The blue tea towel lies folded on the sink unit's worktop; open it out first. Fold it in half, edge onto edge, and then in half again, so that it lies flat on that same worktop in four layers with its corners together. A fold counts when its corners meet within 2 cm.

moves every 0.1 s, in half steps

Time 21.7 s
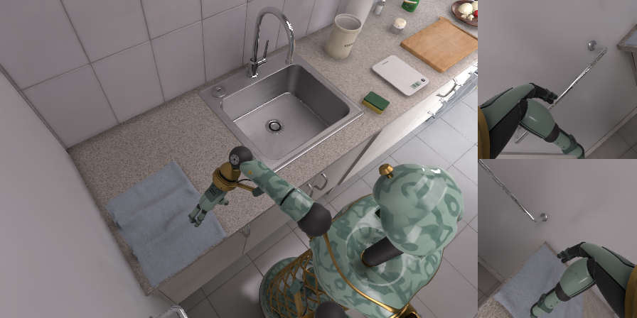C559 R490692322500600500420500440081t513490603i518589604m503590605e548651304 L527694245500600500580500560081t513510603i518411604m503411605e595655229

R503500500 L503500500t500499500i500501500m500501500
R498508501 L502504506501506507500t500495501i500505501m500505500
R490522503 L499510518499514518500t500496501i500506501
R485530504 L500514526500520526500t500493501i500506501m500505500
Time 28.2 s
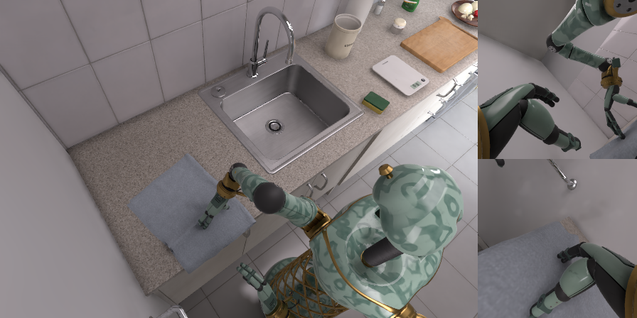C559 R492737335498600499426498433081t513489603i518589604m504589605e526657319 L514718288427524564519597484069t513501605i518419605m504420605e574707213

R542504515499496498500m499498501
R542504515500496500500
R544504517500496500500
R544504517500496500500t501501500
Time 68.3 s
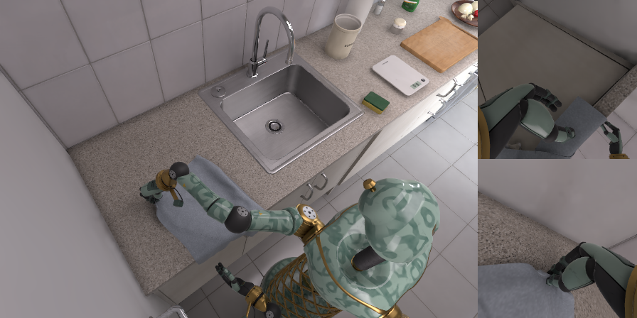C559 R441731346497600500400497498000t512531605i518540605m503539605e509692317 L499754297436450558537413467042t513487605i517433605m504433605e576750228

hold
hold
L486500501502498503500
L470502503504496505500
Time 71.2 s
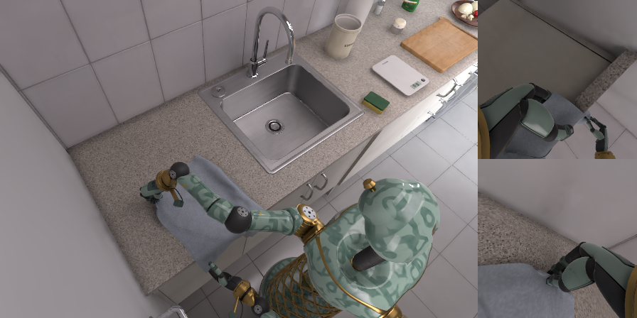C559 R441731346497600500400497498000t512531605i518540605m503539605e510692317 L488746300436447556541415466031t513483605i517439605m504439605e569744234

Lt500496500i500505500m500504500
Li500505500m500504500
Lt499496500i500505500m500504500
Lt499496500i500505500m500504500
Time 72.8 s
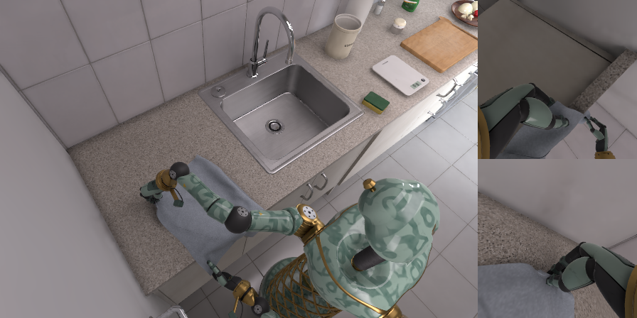C559 R441731346497600500400497498000t512531605i518540605m503539605e510692317 L488746300436447556541415466000t512469606i518460605m504459606e569744234

Lt502485495i499508497m500504498
Lt504470486i497518491m501508495
Lt506459476i496525485m501512492
Lt506459475i495525484m500512492
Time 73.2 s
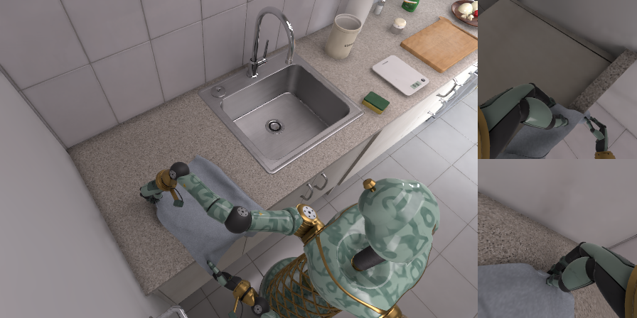C559 R441731346497600500400497498000t512531605i518540605m503539605e510692317 L488746300436447556541415466000t512467606i518461605m506460605e569744234

hold
Lt507460475
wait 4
R504496499 L503496500
R504488499e497496502 L503488500e496486505
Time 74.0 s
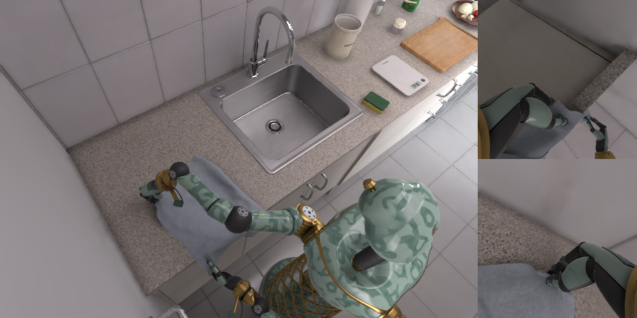C559 R441730346497600500400497498000t512531605i518540605m503539605e510692317 L488745300436447556541415466000t512466605i518461604m504461605e569744234

R506480501e497484502 L504480499e498478504
R506472501e497476502 L504472499e498470504
R504462499e495470504 L504462499e498462504
R504454499e496464505 L506454501e496454505
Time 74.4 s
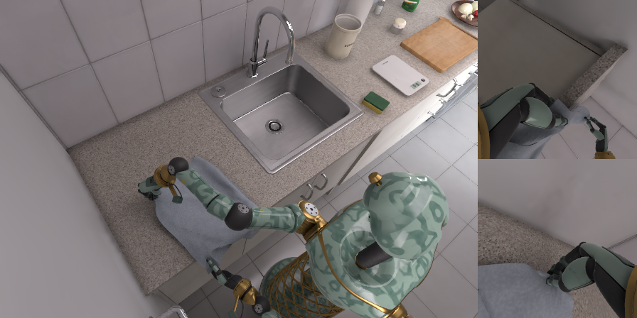C559 R441723346497600500400497498000t512531605i518540605m503539605e510685317 L488738300436447556541415466000t512466605i518461604m504461605e569738234

R504450499e498460507 L504450499e494450502
R504450499e498462507 L504448499e494450502
R504452499e496462505 L504452499e495452504
R504452499e496462505 L504454499e495452504
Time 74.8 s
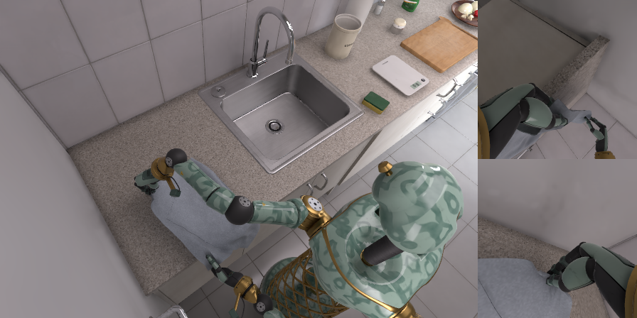C559 R441712346497600500400497498000t512531605i518540605m503539605e510675317 L488727300436447556541415466000t512466605i518461604m504461605e568727233

R504454499e496462505 L504454499e496454505
R504456499e497462502 L504456499e496456505
R506456498e497462502 L503456500e496454505
R506456498e496464505 L503456500e496454505
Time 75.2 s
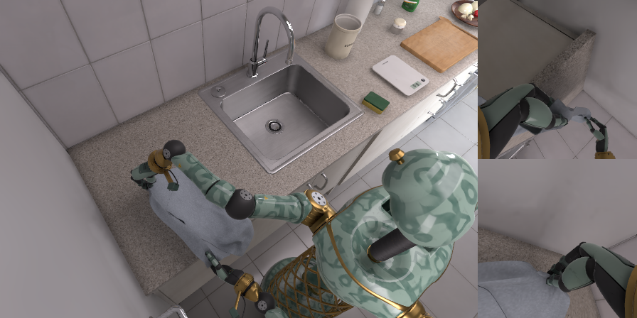C559 R441702346497600500400497498000t512531605i518540605m503539605e510665317 L488717300436447556541415466000t512466605i518461604m504461605e568717233

R506460501e496466505 L506458501e496458505
R506458501e496466505 L504458499e498456504
R504458499e495464504 L504458499e496456505
R504458499e495464504 L504458499e496456505
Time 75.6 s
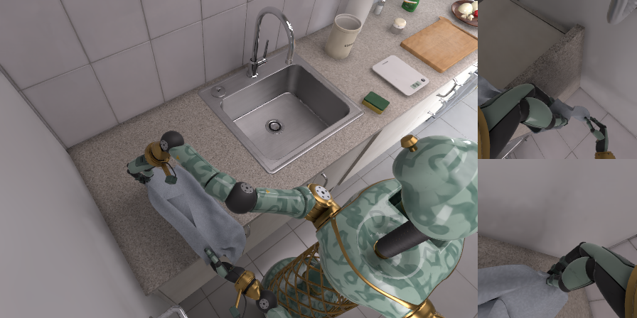C559 R441693346497600500400497498000t512531605i518540605m503539605e510656317 L488708300436447556541415466000t512466605i518461604m504461605e568708233

R506458501e496464505 L504456499e496456505
R507456499e496464505 L504456499e496456505
R506456498e496464505 L506456501e496456505
R504458499e496464505 L506458501e496456505
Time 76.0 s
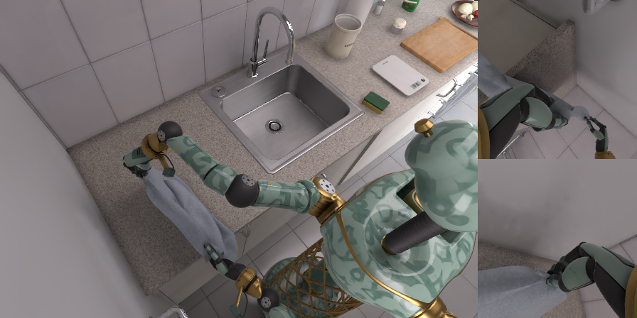C559 R441683346497600500400497498000t512531605i518540605m503539605e510647317 L488698300436447556541415466000t512466605i518461604m504461605e568699233

R504456499e496464505 L504456499e496454505
R506456498e496464505 L504456499e496454505
R506458498e496466505 L504458499e496456505
R506460501e496468505 L504460499e496458505
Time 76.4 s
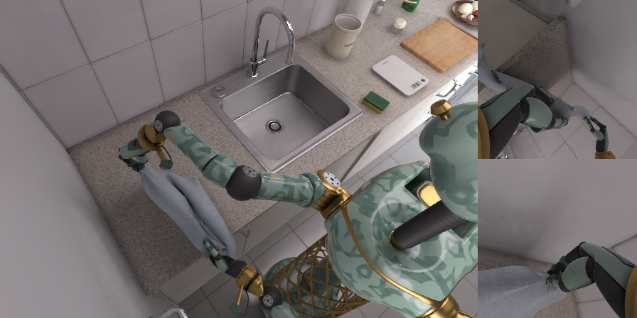C559 R441674346497600500400497498000t512531605i518540605m503539605e510637317 L488689300436447556541415466000t512466605i518461604m504461605e568689233

R506460501e495468506 L504458499e496456505
R507458499e496466505 L504458499e496456505
R506462498e495468504 L506462501e498460507
R506470498e494470502 L507470499e499464508
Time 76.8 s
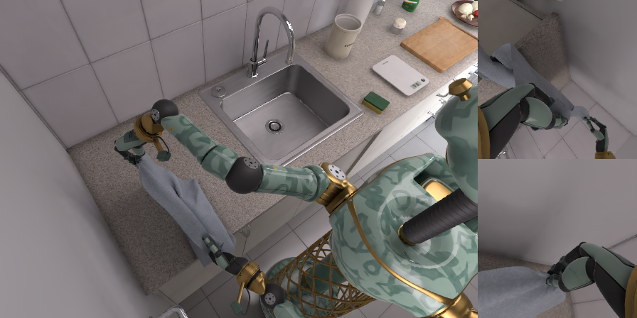C559 R441666346497600500400497498000t512531605i518540605m503539605e510628317 L488681300436447556541415466000t512466605i518461604m504461605e568681233

R506480501e494480502 L504478499e499474508
R504488499e494494505 L504488499e498486507
Re496506505
hold
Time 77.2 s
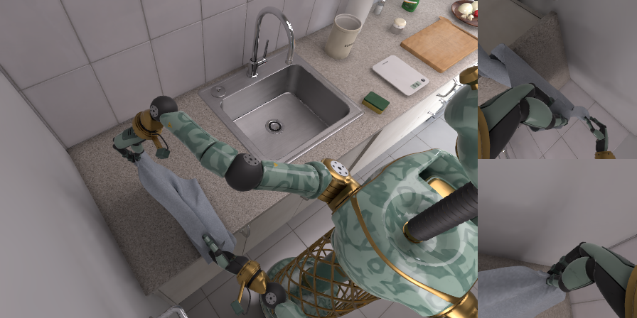C559 R441664346497600500400497498000t512531605i518540605m503539605e510625317 L488679300436447556541415466000t512466605i518461605m504461605e569678234

hold
hold
hold
R507498499
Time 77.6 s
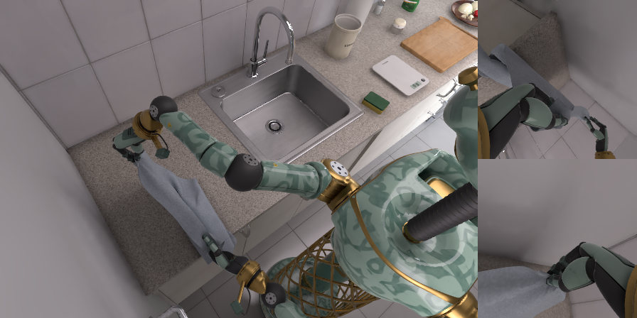C559 R441664346497600500400497498000t512531605i518540605m503539605e510625317 L488679300436447556541415466000t512466605i518461605m504461605e569678234

hold
hold
hold
hold
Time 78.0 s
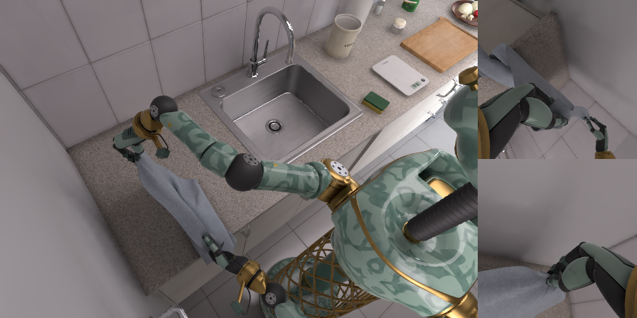C559 R441664346497600500400497498000t512531605i518540605m503539605e510625317 L488679300436447556541415466000t512466605i518461605m504461605e569678234

hold
hold
hold
hold
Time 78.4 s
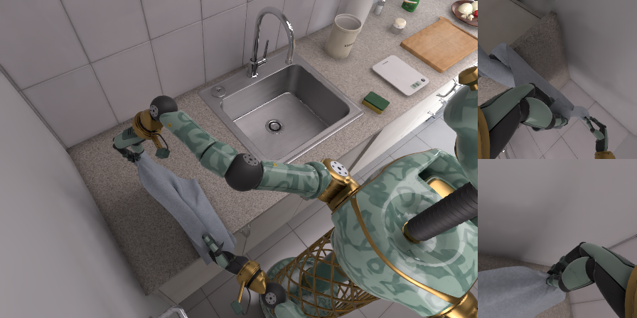C559 R441664346497600500400497498000t512531605i518540605m503539605e510625317 L488679300436447556541415466000t512466605i518461605m504461605e569678234

hold
hold
hold
hold
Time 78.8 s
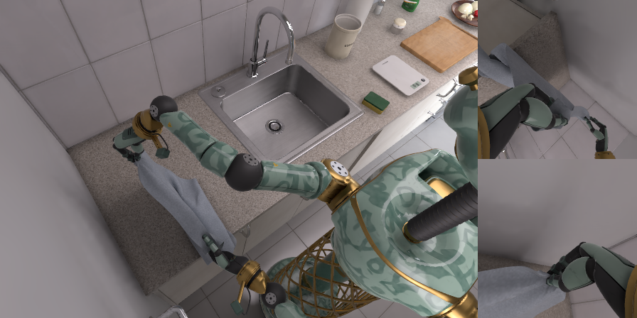C559 R441664346497600500400497498000t512531605i518540605m503539605e510625317 L488679300436447556541415466000t512466605i518461605m504461605e569678234

hold
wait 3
R502480496501500514500 L498470497489498509500
R498460494499500528500 L491440492476496518500
R497452492499500531500 L490430490470496521500
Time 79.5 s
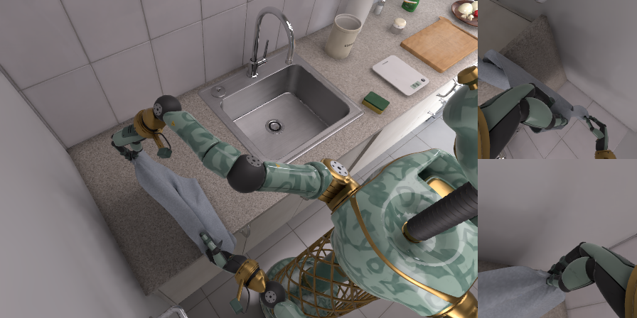C559 R439660346486599499401486498000t512531605i518540605m503539605e511622314 L486672299439448559547415474000t511466605i518461604m504461605e567672232

R497454492499500531500 L488430491470496521500
R495456494499498531500 L489430493472498522500
R495458494499498531500 L489432493472496522500
R494458492499500531500 L488434491470496521500
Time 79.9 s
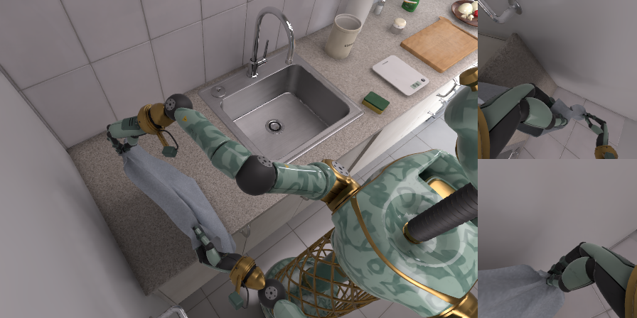C559 R437650344464593498407464497000t512531605i518539605m503539605e515618312 L483658298445453569560420494000t511466605i518461604m504460605e563656231

R495458491499500531500 L490434490472494522500
R497460490499498531500 L490436487473492524500
R496460488497496532500 L492440486473492521500
R496462488497496532500 L493442485473490521500
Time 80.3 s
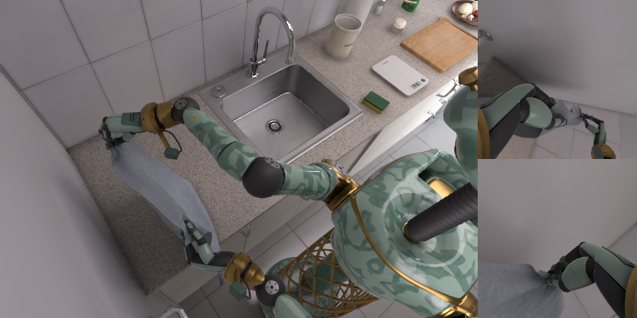C559 R434641342443582497418443496000t512531605i518539605m503539605e518615309 L480644295448461576572432514000t510465605i518462604m504459605e563642232

R496462488499498531500 L493444485474490522500
R496462485499498531500 L492444483474490522500
R496462485497498532500 L492444483474490522500
R495462486497498532500 L492446483473490524500
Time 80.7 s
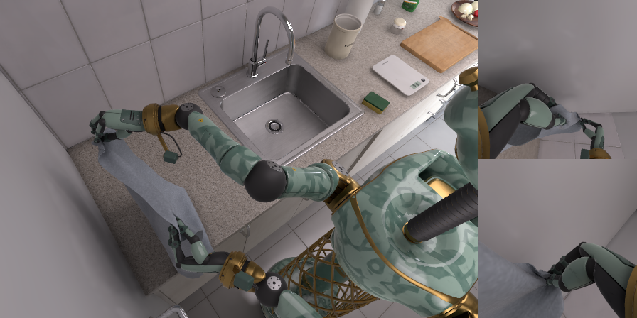C559 R431632339425566495434425496000t512532605i518539604m503539605e519616307 L477632292448468579580450532000t510464604i518463604m504458606e564632235

R495462486499498531500 L492446483473490524500
R495462484499496531500 L494448482473488521500
R495462484497496532500 L495448481475486520500
R495460481497498532500 L496448478476486521500
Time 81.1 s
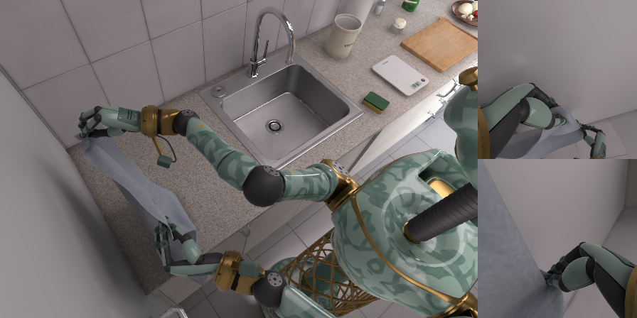C559 R428623336412546492454411496000t512532605i518539604m503539605e518618306 L474621289446476581583471547000t510464604i518463604m504458606e566625239

R494460479496498531500 L496450478474486522500
R493460478496496531500 L496450478474486522500
R493460478497496532500 L496450478476484521500
R493458478497498532500 L497452480476484521500
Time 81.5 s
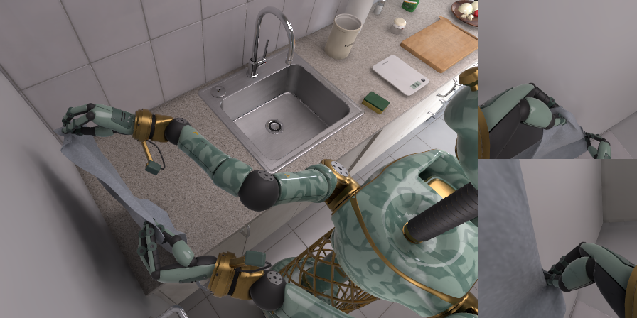C559 R426613331404524489476403497000t512532605i518539604m503539605e516621305 L471610284441482579580495559000t510464604i518463604m504458606e567621243

R495462481495498529500 L500454480476486521500
R500476487496498518500 L503472488485492514500
hold
R507498499501500502500
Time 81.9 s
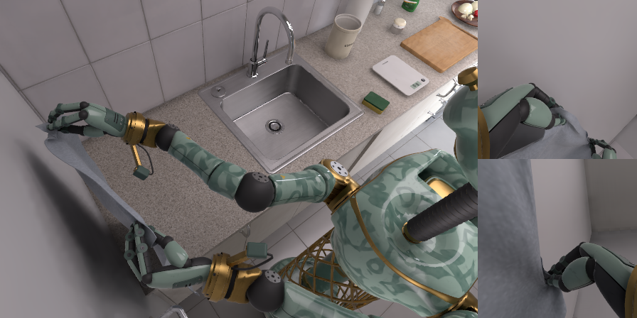C559 R424608328401511488489401499000t512532605i518539604m503539605e515622305 L469603281437485576576510564000t510464604i518463604m504458606e567621246

R507500499501500502500
hold
hold
R506498501
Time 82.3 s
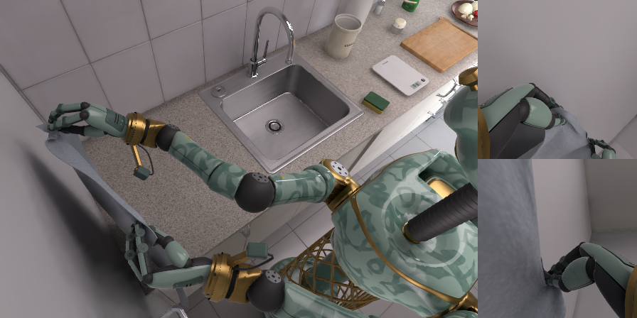C559 R424608328401510488490401499000t512532605i518539604m503539605e514623306 L470603281437485576576509564000t510464604i518463604m504458606e567621246

hold
L512502499
L514502499
L513500497
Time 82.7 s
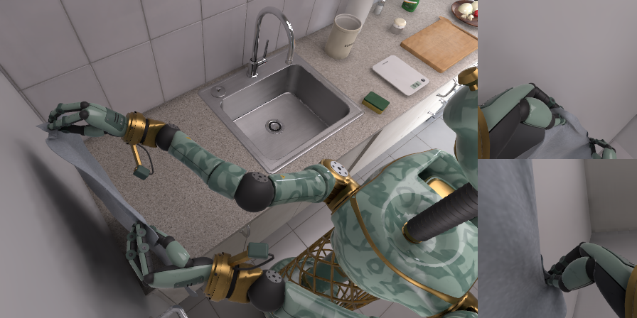C559 R424608328401510488490401499000t512532605i518539604m503539605e514623306 L470604281437485576576509564000t510464604i518463604m504458606e567620245

hold
hold
hold
hold
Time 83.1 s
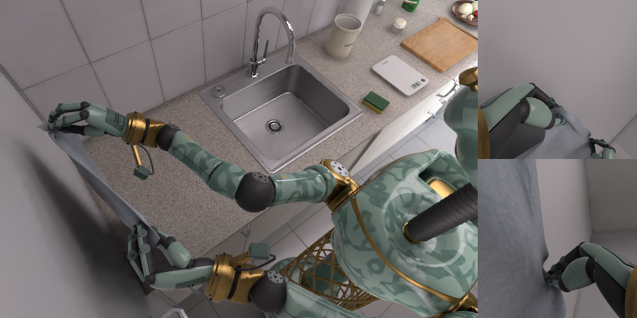C559 R424608328401510488490401499000t512532605i518539604m503539605e514623306 L470604281437485576576509564000t510464604i518463604m504458606e568620245

hold
hold
hold
hold
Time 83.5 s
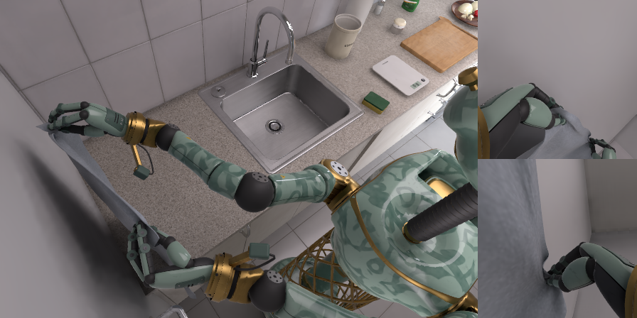C559 R424608328401510488490401499000t512532605i518539604m503539605e514623306 L470604281437485576576509564000t510464604i518463604m504458606e568620245

hold
hold
hold
hold
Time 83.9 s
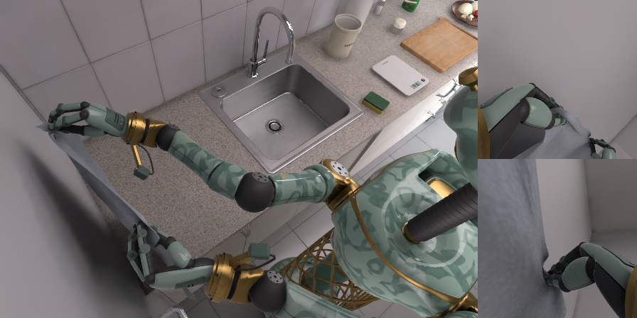C559 R424608328401510488490401499000t512532605i518539604m503539605e514623306 L470604281437485576576509564000t510464604i518463604m504458606e568620245

hold
hold
hold
hold
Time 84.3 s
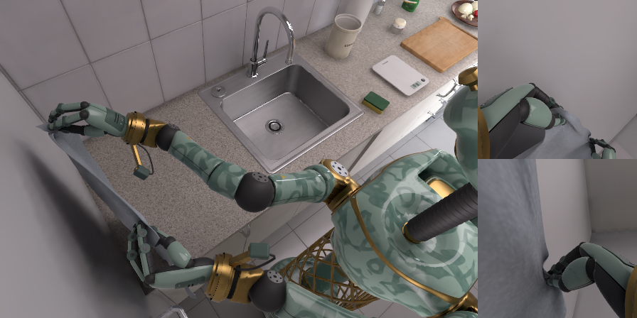C559 R424608328401510488490401499000t512532605i518539604m503539605e514623306 L470604281437485576576509564000t510464604i518463604m504458606e568620245

hold
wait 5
Le491516502
Le488522497
Le486526495
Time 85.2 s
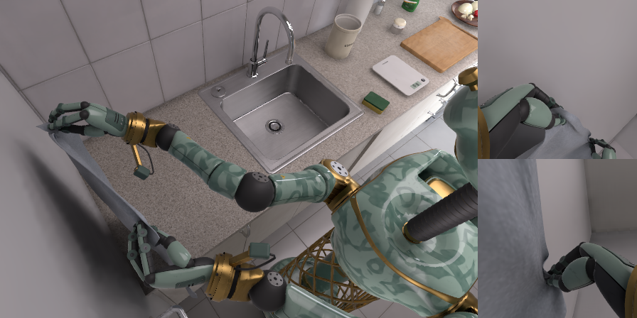C559 R424608328401510488490401499000t512532605i518539604m503539605e514623306 L470604281437485576576509564000t510464604i518463604m504458606e567621244

Le486526495
Le486528495
L509502498498500501500e486528498
R521512517501496492500e496504505 L522524516496506495500e492526486
